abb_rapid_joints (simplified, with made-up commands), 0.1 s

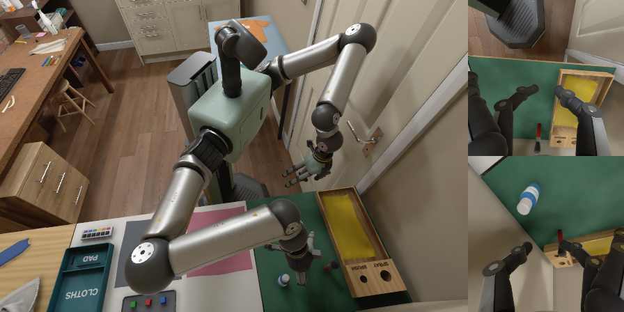R joints 136 66 -122 128 -77 4 41, 489 -324 159, 33 2 -94, -30 95 -8, 44, tips 0 -32 145, 23 102 129, 0 30 147, -23 103 129. L joints 127 10 -107 115 -65 29 54, 401 -14 152, -1 0 -100, 79 62 0, 24, tips 0 22 145, 23 -102 129, 0 -20 146, -23 -102 129. Torso joints 627. Base. Camera 401 -512 917, -34 47 -81, 85 52 -6
T_ROB_R: MoveAbsJ [135.7,66.3,-121.6,127.7,-76.8,4.1,40.7], v10, fine, tool0;
T_ROB_R: g_MoveTo 44.3;
T_ROB_R: Set_thumb [0.0,-31.9,144.7];
T_ROB_R: Set_index [23.0,102.4,129.2];
T_ROB_R: Set_middle [0.0,30.1,146.6];
T_ROB_R: Set_ring [-23.0,102.6,129.2];
T_ROB_L: MoveAbsJ [126.9,9.9,-106.7,115.3,-64.9,28.7,54.4], v10, fine, tool0;
T_ROB_L: g_MoveTo 24.5;
T_ROB_L: Set_thumb [0.0,22.2,144.8];
T_ROB_L: Set_index [23.0,-102.1,129.1];
T_ROB_L: Set_middle [0.0,-19.9,146.4];
T_ROB_L: Set_ring [-23.0,-102.1,129.1];
Set_torso [627.5];
Set_base [0.0,0.0,0.0];

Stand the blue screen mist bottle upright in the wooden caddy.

T_ROB_R: MoveAbsJ [136.1,70.6,-121.9,131.5,-79.7,0.2,53.2], v200, fine, tool0;
T_ROB_R: Set_thumb [0.0,-31.6,144.7];
T_ROB_R: Set_index [23.0,102.3,129.3];
T_ROB_R: Set_middle [0.0,30.2,146.5];
T_ROB_R: Set_ring [-23.0,102.5,129.3];
T_ROB_L: g_MoveTo 24.4;
T_ROB_L: Set_thumb [0.0,22.2,144.9];
T_ROB_L: Set_index [23.0,-102.4,128.9];
T_ROB_L: Set_middle [0.0,-19.9,146.3];
T_ROB_L: Set_ring [-23.0,-102.4,128.9];
